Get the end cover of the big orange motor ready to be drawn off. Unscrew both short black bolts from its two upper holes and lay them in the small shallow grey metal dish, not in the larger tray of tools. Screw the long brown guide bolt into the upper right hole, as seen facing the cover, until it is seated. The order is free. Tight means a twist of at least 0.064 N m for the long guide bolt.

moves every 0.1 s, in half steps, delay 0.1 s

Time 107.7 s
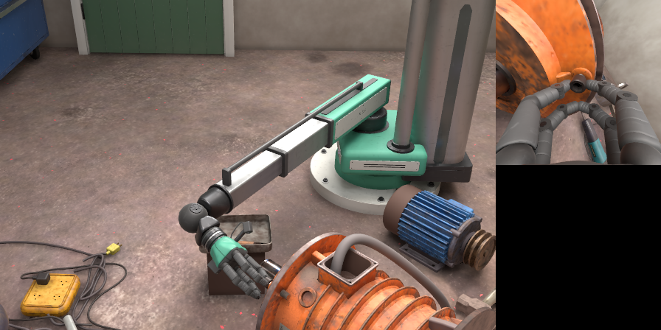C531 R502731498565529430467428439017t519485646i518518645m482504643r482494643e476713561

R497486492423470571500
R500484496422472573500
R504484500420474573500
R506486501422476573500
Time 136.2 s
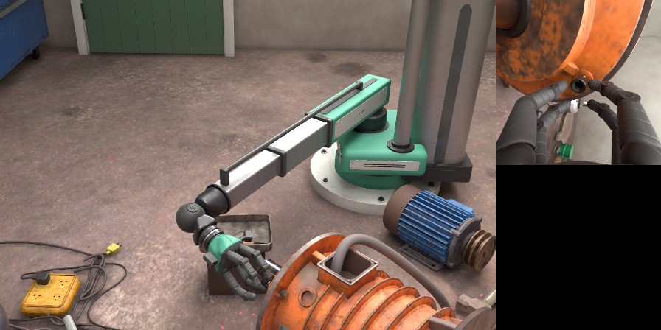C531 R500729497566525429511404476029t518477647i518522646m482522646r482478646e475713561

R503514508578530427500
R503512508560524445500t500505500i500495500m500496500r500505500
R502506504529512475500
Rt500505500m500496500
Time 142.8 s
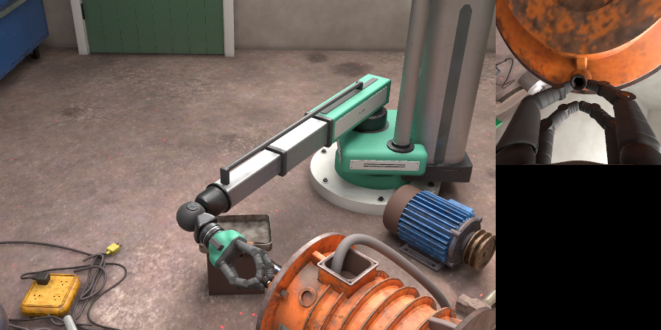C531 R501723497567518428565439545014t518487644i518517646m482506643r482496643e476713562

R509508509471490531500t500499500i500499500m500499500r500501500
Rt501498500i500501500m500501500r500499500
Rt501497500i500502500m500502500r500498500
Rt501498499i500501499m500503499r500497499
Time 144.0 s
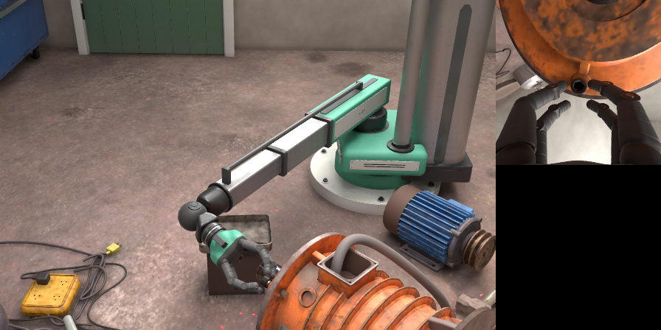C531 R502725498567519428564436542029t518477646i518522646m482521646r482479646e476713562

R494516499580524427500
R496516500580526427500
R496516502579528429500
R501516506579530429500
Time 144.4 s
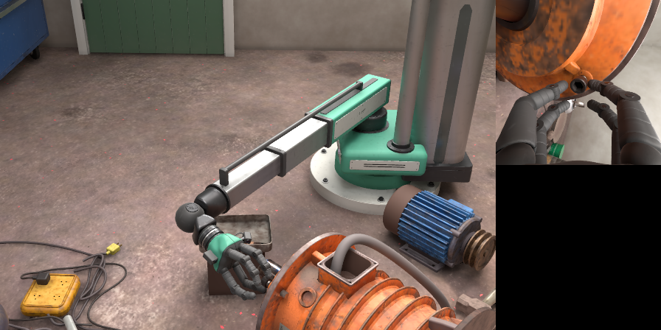C531 R500728498566525429518403483029t518477646i518522646m482522646r482478646e475713561

R503514508579530429500
R503510508558524445500
R500504504527512475500
R500502500507502493500
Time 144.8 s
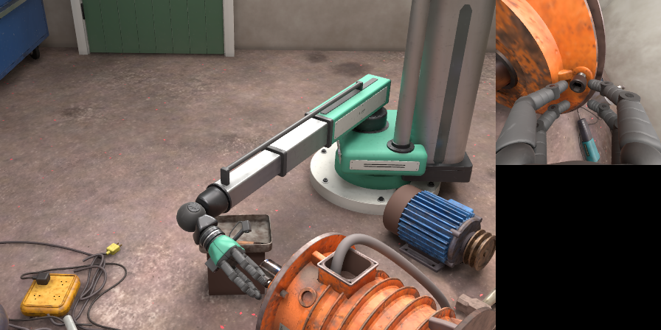C531 R500731499565530430465430438029t518477646i518522646m482522646r482478646e476713562

hold
R500500500500500500500
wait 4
Rt500504500i500495500m500496500r500505500
hold
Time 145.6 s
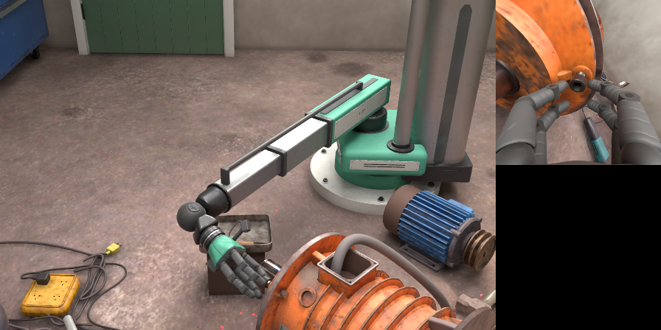C531 R500731499565530430463433436029t518477646i518522646m482522646r482478646e476713562

Rm500496500
Rt501504500i500501500m500496500r500505500
Rm500496500r500505500
Rt500499500m500496500r500505500
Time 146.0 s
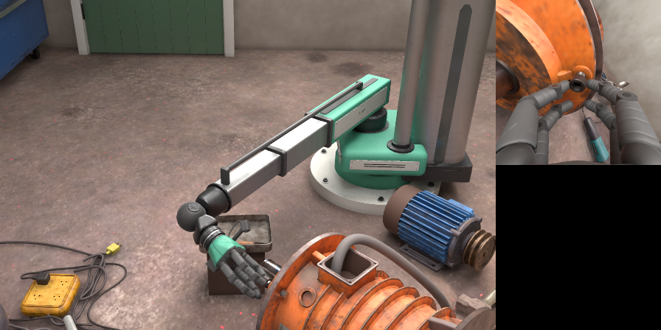C531 R500731499565530430463433436022t518482646i518520647m482517646r482484647e476713562

Ri500499500m500496500r500505500
Ri500499500m500496500
Rm500496500
Rt500509497i500486495m500489495r500512494
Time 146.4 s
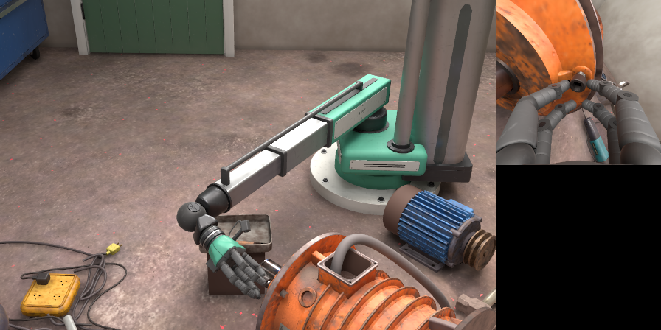C531 R500731499565530430463433436024t518480646i518521647m482513646r482489647e476713562

Rt500519493i500473488m500477488r500524487
Rt500521491i500469485m500475485r500527484
R500496498482492516500t500521490i500469484m500477486
R498490496451480546500t500522489i500467482m500474484r500525484
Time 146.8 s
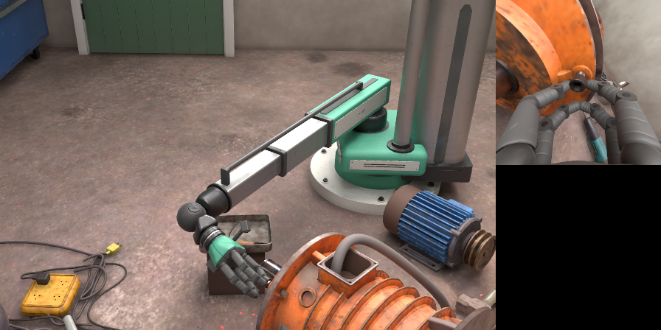C531 R500731499565530430464431437017t518484645i518517646m482506643r482496643e476713562

R498486496429472564500
R500484496421470571500
R502484498420470573500i500468483
R504486502420472573500
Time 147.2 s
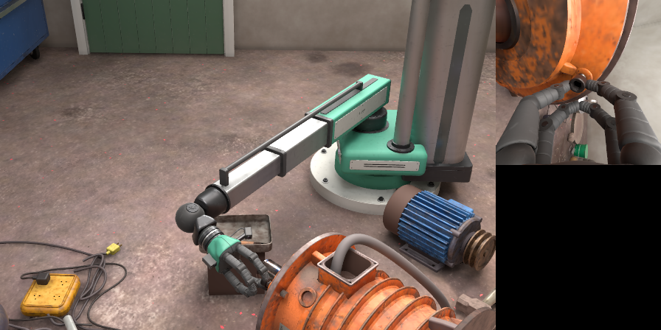C531 R500728497566525429514403479016t518484645i518517645m482506643r482496643e475713561

R509486505420474575500
R509488507420476575500
R511492509420478577500
R511494511420478579500
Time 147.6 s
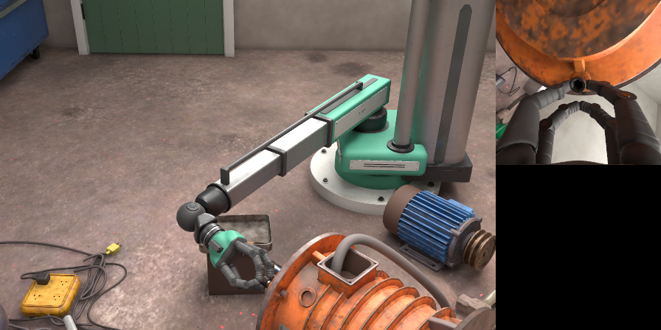C531 R502724498567519428561431539016t518485645i518517645m482506643r482496643e475713561

R511498509438484561500t500511495i500483493m500487493r500513493
R506500503471492529500t501500500i500500501m500499500r500501500
R502502500491498509500t500499500i500502501m500501500r500499500
Rt500498500i500503501m500502500r500498500
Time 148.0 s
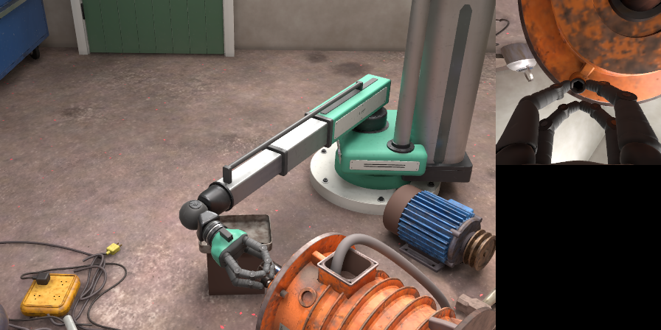C531 R503724500568517428573473563018t519483645i518517646m482507644r482495644e477713563

Rt500497500i500503500m500503500r500497500
Rt500496500i500504500m500503500r500497500
Rt500498500r500497500
Ri500502500m500507501r500492501
R500500500t500500501i500499500m500509502r500489502
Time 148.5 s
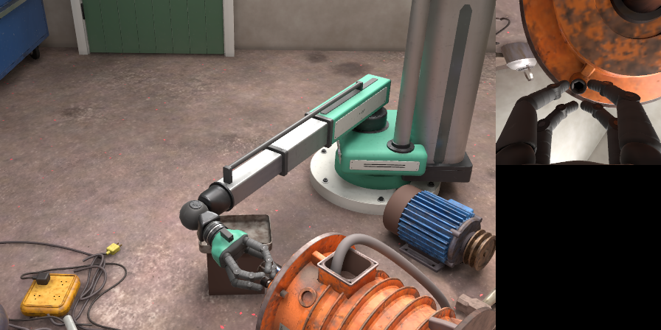C531 R503724499567518428574474563027t519480646i518522646m482511644r482492644e477713563

Rt500499501i500499500m500509502r500489502
R498502498518504482500r500492502
R493504493549512452500t500499500m500504501
R489508491571520432500t500499500
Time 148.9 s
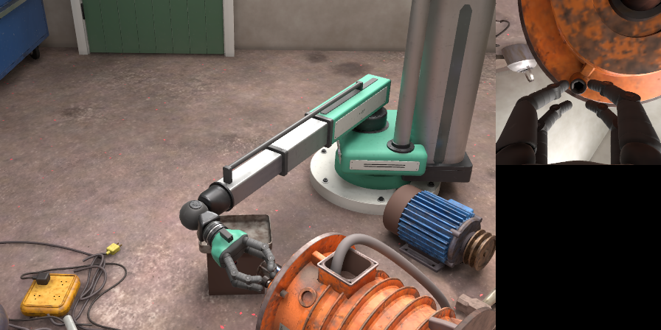C531 R503724499567518428573467560027t519479646i518522646m482520646r482481646e477713563

R489510493578522427500
R491512495578522427500r500499500
R492516497578524427500
R494516501579526429500
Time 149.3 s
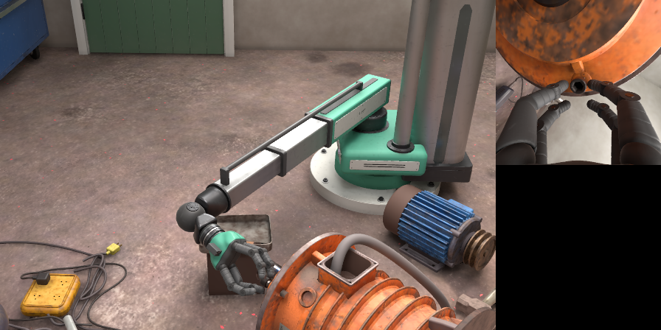C531 R501726498567522429544412515028t519478646i518522646m482521646r482479647e475713561

R498516502579528429500
R501516506578528427500
R503514508578530427500
R503510508560524445500t500504500i500496500m500495500r500505500
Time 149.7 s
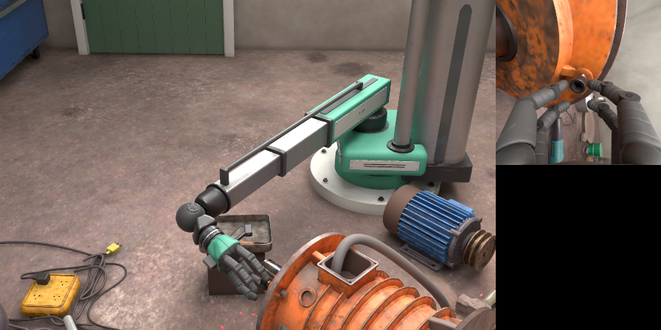C531 R500730498566527430489411455028t519478646i518522646m482522647r482478647e475713561

R502506504527512475500
Rt500504500m500495500r500505500
R500500500t500504500i500501500m500495500r500505500
R500500500500500500500t500504500m500495500r500505500
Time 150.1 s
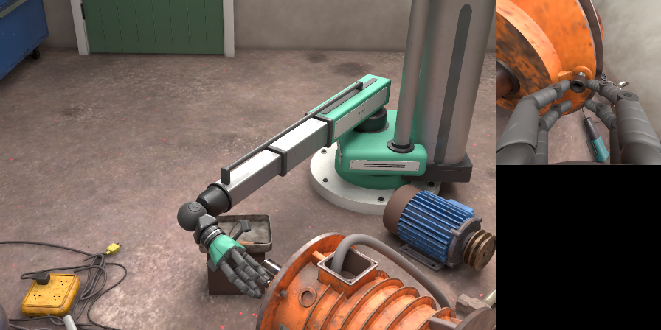C531 R501731499565530430462433436022t519482646i518520646m482517647r482482647e476713562

Rt500499500m500495500r500505500
Rt500499500m500495500r500505500
Rt500510496i500487496m500488495r500512495
Rt500520491i500474489m500477487r500523487
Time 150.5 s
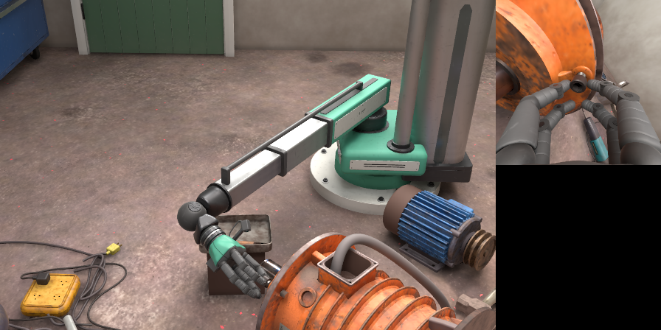C531 R501731499565530430462433436023t519482647i518521646m482512647r482488647e476713562

Rt500526487i500465482m500470480r500530480
R498496498482492516500i500467483m500475484r500525484
R495492494451480546500
R495488492431472564500
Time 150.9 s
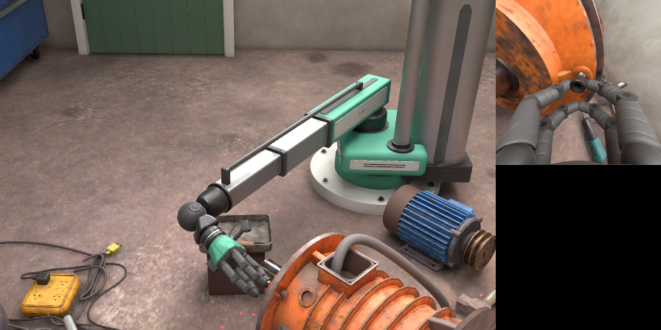C531 R501731499565529430467428439017t519484646i518518645m482505643r482495643e476713562

R497486492423470571500
R502484496422472573500i500468484
R504484500420474573500
R504486502422474573500
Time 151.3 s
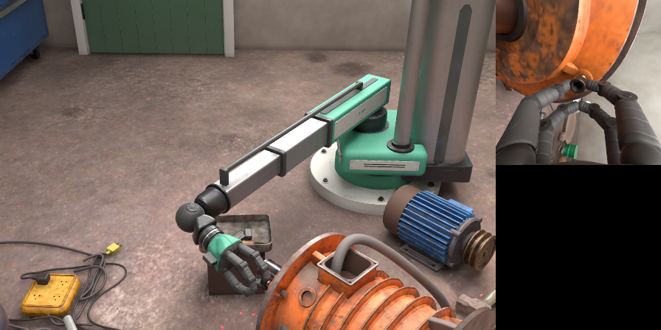C531 R500728498566524429522403488017t519484646i518517645m482505643r482495643e475713561

R507488505422476573500t499519492i500476490m500483491r500517491
R509490507422478575500t499520491i501474489m500482490r500519490
R511492509422478577500t499522489i501471486m500479487r500522487
R509494509440484559500t500511496i500484494m500488495r500512495
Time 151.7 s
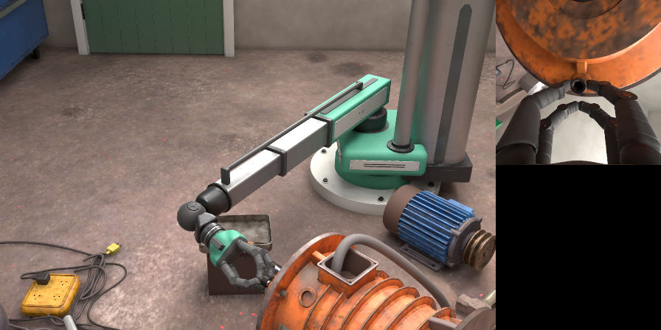C531 R502724498567519428566440545017t519485646i518518646m482505643r482495643e476713562

R507498505471492529500t500499500i500499499m500499500r500501500
Rt500497500i500501499m500501500r500499500
Rt500497500i500502500m500502500r500498500
R500500500500500500500t500497500i500503500m500503499r500497499
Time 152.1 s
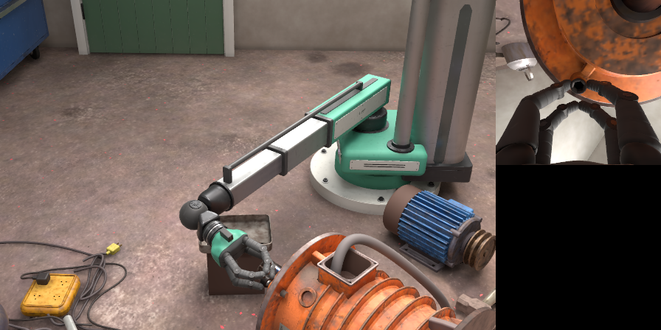C531 R503724500567518428574474562020t519483646i518520646m482506644r482493644e477713564

Rt500495500i500505500m500510500r500491500
Ri500505500m500511502r500489502
Rt499498501i500501501m500511503r500489503
Rt499500500i500498500m500507502r500492502
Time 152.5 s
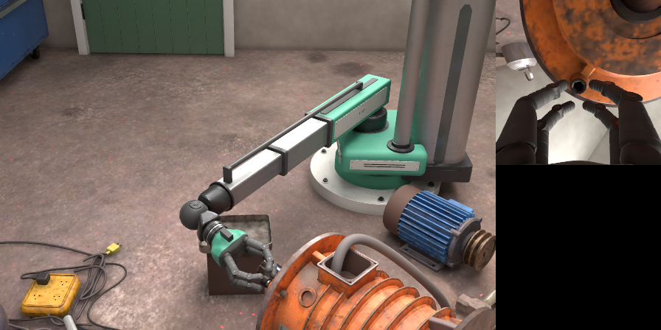C531 R503724500567518428574474562031t519478646i518524646m482516644r482484645e477713564

Ri500497500m500505501
R498502496518504482500i500498500m500503501r500497501
R493504493549512452500
R489508491569518432500
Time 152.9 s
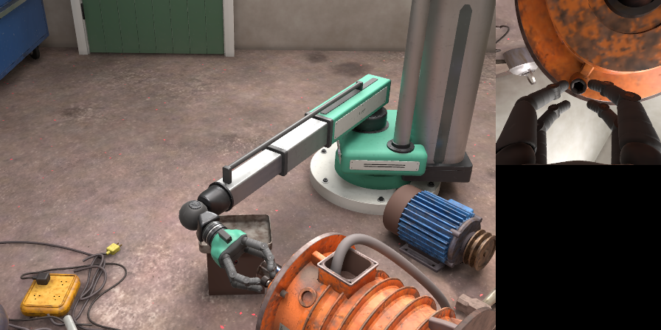C531 R503724499567518428572460557028t518478646i518522646m482522646r482478646e477713563

R489512493576522427500
R491514495578524427500
R494514497578524427500
R494516501578526427500
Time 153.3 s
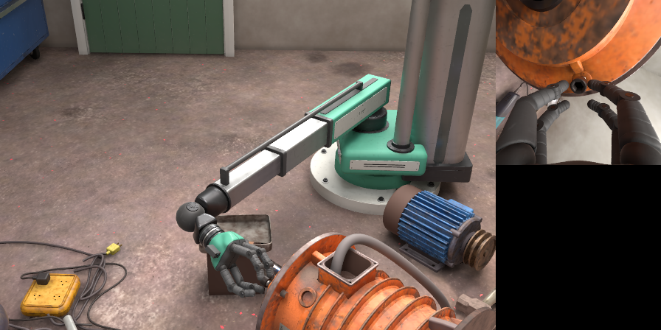C531 R501727498566522428538408507028t518478646i518522646m482522647r482478647e475713562

R496516504581526429500
R501516506579528429500
R503514508579530429500
R503510508560524445500t500504500i500496500m500495500r500506500
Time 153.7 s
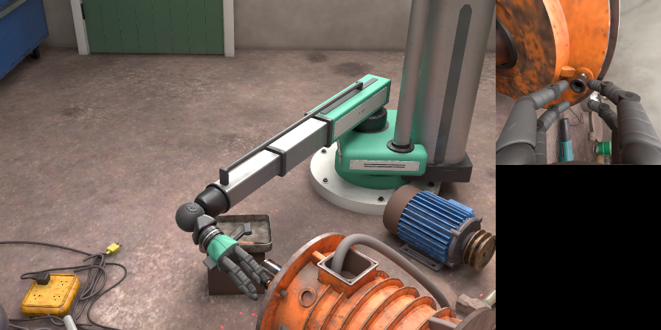C531 R500730499566528430482416449028t518478646i518522646m482522647r482478647e475713561

R500504504529512473500
Ri500496501m500495500
R500500500t500499500i500495500m500495500r500506500
Ri500500499m500495500r500506500
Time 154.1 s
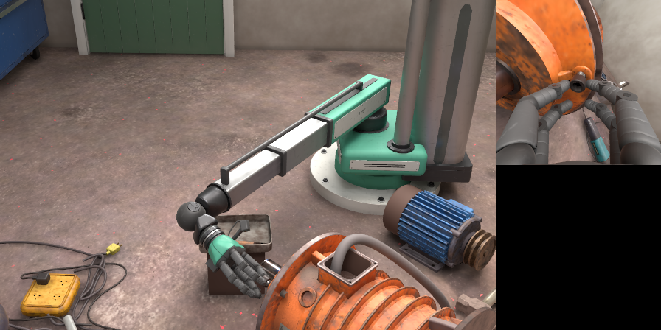C531 R500731500565530430462433436023t518481646i518519647m482518647r482483647e475713562

Ri500500499m500495500r500506500
Ri500498499r500502499
Rt500509497i500484495m500488494r500512494
Rt500518493i500472488m500476487r500524487
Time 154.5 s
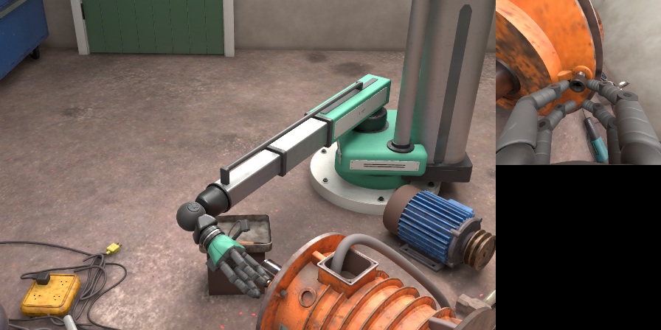C531 R500731499565530430462433436023t518480646i518519646m482512647r482489646e475713562

Rt500524489i500464481m500470481r500531481
R500498498482492516500m500475484r500525484
R497492494451480546500t500524489i500465481m500475485r500525485
R499488492429472566500
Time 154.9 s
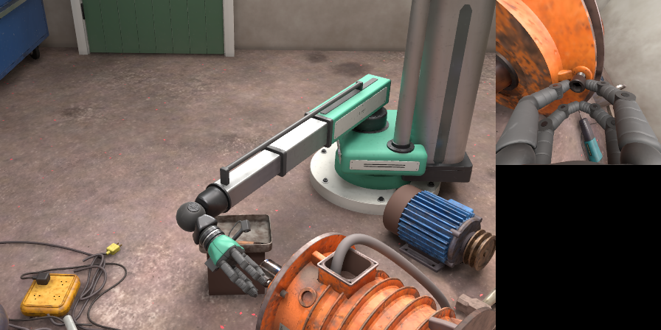C531 R500731499565529430472423442018t519482646i518516646m482506643r482496643e475713562

R501486494422470573500
R504486498420470573500
R506486501420472573500
R511488507420474575500
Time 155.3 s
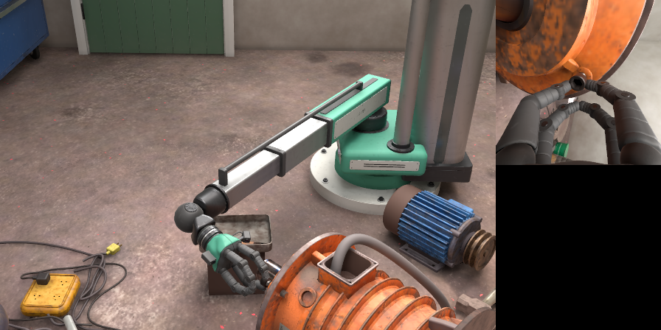C531 R499727497566523428528404495015t518485645i518516646m482506643r482496643e474713561

R513490511420476575500t500519490
R516494514422476577500
R516498514422478579500
R513502513441482563500t500509496i500481492m500486493r500513493
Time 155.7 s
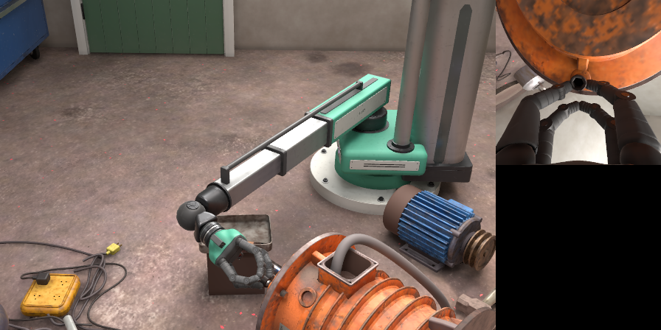C531 R502723498567517428568447550014t518486645i518517646m482506643r482496643e476713562

R509506507471490531500t501500500i500499500m500499500r500501500
Rt501498500i500501500m500501500r500499500
R502508502t501498501i500502500m500502500r500498500
Rt500498499i500501499m500503499r500497499
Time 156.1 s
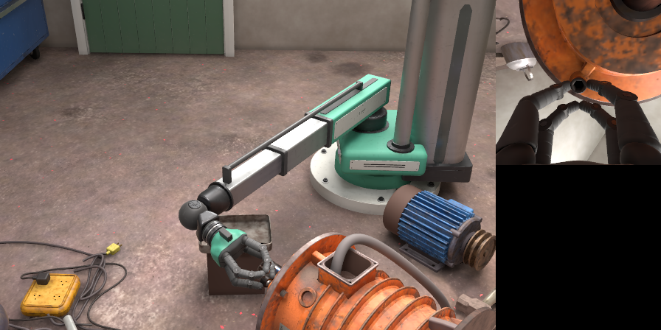C531 R503723500568517428573474563021t518483645i518520647m482508644r482494644e477713563

Rt500496500i500503499m500509501r500490501
Rt500494500i500503499m500511502r500488502
Rt500494501i500502500m500510503r500488503
R498502496516506484500t500499501i500500501m500507502r500492502
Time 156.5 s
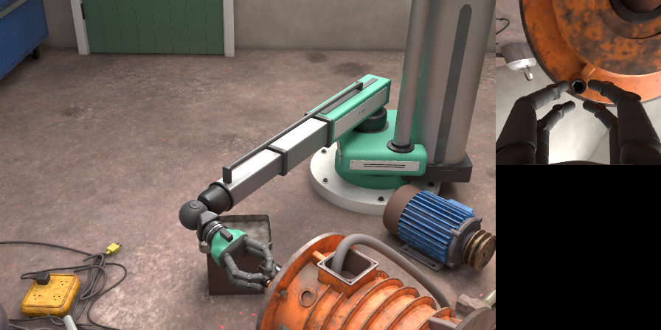C531 R503724500568517428573474563029t518478645i518523646m482516645r482485645e477713563

R491504493549514452500r500495501
R489508491571518432500i500499500
R489512493576520427500m500502500
R491514495578524427500
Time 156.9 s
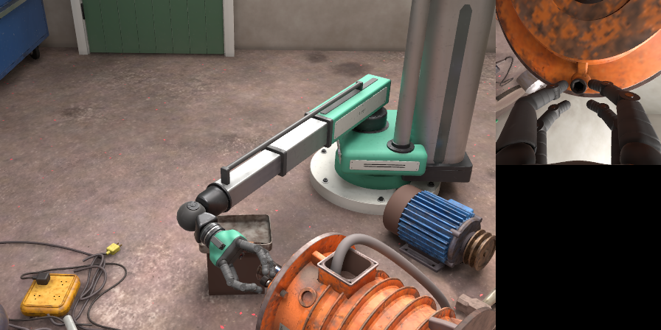C531 R501725498567520429560428536029t518478646i518522647m482521646r482479646e476713562

R494514497580524427500
R496514500578526427500
R496516502579528429500
R499516506579528429500
